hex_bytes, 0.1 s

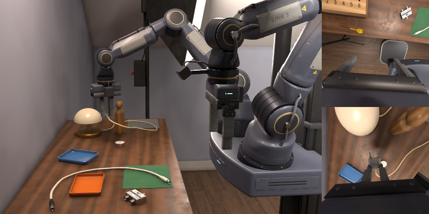R -215 360 1335, 0 100 1, 89 0 46, 21. L 134 250 747, 0 100 0, -9 0 100, 110. Base. Camera 490, 0 24 97, 100 0 0

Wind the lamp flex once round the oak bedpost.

86C8068167FB7FE8B4FF5800800800800800800000800800800
